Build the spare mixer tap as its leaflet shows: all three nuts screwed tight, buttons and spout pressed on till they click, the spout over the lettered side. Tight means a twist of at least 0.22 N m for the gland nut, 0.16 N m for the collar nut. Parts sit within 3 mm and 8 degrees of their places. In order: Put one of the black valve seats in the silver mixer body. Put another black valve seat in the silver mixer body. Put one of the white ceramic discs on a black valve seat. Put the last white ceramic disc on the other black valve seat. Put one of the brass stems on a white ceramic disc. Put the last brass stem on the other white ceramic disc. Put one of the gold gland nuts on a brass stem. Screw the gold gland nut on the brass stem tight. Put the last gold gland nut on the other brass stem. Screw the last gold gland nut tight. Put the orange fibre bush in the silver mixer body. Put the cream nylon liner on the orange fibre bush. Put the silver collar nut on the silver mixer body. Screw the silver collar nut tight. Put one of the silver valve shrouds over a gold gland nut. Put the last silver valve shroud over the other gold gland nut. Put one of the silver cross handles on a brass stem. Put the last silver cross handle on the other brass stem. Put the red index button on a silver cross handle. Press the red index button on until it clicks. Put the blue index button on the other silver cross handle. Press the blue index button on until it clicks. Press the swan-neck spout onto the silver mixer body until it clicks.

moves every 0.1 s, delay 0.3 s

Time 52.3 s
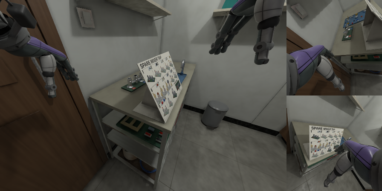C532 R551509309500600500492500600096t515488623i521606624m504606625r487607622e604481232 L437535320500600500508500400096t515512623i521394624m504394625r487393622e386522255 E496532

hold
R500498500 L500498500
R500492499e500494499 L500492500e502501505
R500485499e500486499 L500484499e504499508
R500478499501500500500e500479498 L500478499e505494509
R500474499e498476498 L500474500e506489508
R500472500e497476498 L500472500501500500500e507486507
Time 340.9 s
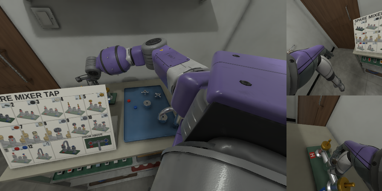C542 R421601370500600499445501584035t514522624i524573625m506572625r490540563e508534343 L394542207500600500586500449096t515512623i521394624m504394625r487393622e425532129 E440543

R499499500501555499500
R499499501501549499500t503520495r500501497
R499499501500539500500
R500499500500523500500
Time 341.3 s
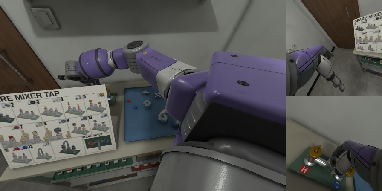C542 R421600370499600500509500600035t514522624i524572625m506572625r490540560e495535339 L394543207500600500586500449096t515512623i521394624m504394625r487393622e425532129 E440543

Rt509521495r500501499
hold
hold
R501499500500499500500t505514497i499494499m500492498r500501499
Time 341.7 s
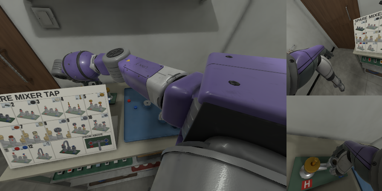C542 R421600370500600499552501585035t511522624i524571625m506573625r490541557e480538329 L394542207500600500586500449096t515512623i521394624m504394625r487393622e425532129 E441543

R501500500500497500500t501504500i500498500m500498500r499500500
Rt499499500i500501500m500501500r500499500
R501500500500498500500t499499500i500501500m500501500r500499501
R500500500500489499500t499499500i500502500m500502500e511495508
R500500500500478500500t499498500i500502500m500503500
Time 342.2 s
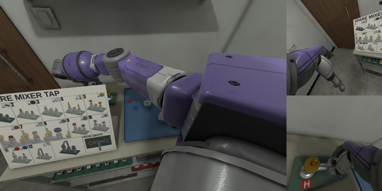C542 R421600370500600499550501587036t513521624i525572625m507573626r490543556e480538329 L394542207500600500586500449096t515512623i521394624m504394625r487393622e425532129 E441543

R501500500500472500500t500495500i500505500m500504500r500500502
R501499500500472500500t502504500i499497500m500496500r500499509
R500500499500481500500t503506500
Rm499494500r500499506
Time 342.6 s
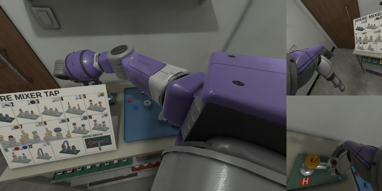C542 R421600370500600500536500593041t513519624i525574625m507576626r490542557e485536333 L394542207500600500586500449096t515512623i521394624m504394625r487393622e425532129 E441543

Rt501500500i499500500
Rt501514497i499493499m500493498r500500499
Rt503529492i498486497m500486495r500500497
R500500500500502500500t504539486i498481495m500481493e497498499
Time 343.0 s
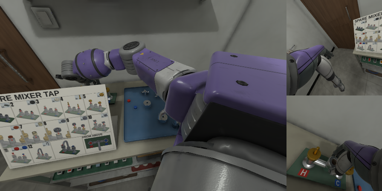C542 R421600370500600500510500600038t514520625i524573625m507573626r490540566e492535337 L394542207500600500586500449096t515512623i521394624m504394625r487393622e425532129 E440543

R500500500500514500500t504537486m499482493r500500497e486499492
R500500501500526500500t504538485i498480494m499480492r500500497
R500500501500531500500
R501500500500529500500t510537486r500501497
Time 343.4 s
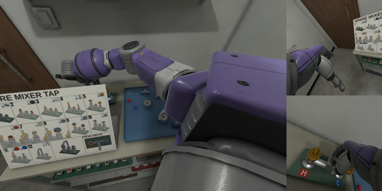C542 R421600370500600500513500599034t514523624i524572625m506572625r490540563e492535337 L394542207500600500586500449096t515512623i521394624m504394625r487393622e425531129 E441543

R501499500500518500500t514537486i496482495
R500499500500508500500
Rt516537485r500501497
hold
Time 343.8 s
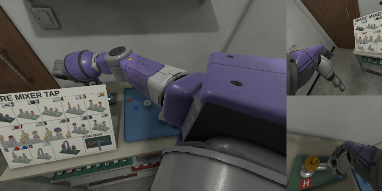C542 R421600370500600500550500587032t506524624i525570625m506572625r490541560e482537330 L394542207500600500586500449096t515512623i521394624m504394625r487393622e425532129 E440543

Rt517537485r500501498
hold
hold
R500499501
